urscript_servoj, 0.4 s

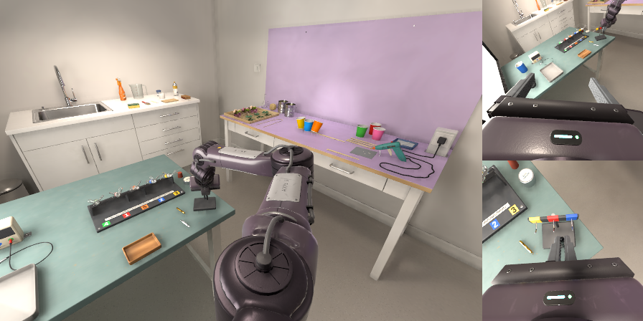R joints 91 102 -101 79 -56 -23 -46, 345 -775 98, 18 -53 -83, -95 -32 0, 7. L joints 55 57 -23 124 -62 14 -113, 470 64 380, 34 -86 -39, -92 -22 -32, 110. Torso joints 653. Camera 70 -92 632, 16 -87 -47, -98 -18 0
servoj([1.5848, 1.7831, -1.7557, 1.3836, -0.9844, -0.4014, -0.8036]) # right
rq_move(240) # right
servoj([0.9526, 0.9975, -0.4098, 2.1609, -1.0889, 0.2391, -1.9764]) # left
rq_move(0) # left
set_torso([0.653])

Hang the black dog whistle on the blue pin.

servoj([1.5630, 1.8147, -1.7618, 1.3657, -0.9432, -0.3700, -0.8457]) # right
rq_move(254) # right
servoj([0.9514, 0.9977, -0.4109, 2.1593, -1.0882, 0.2387, -1.9785]) # left
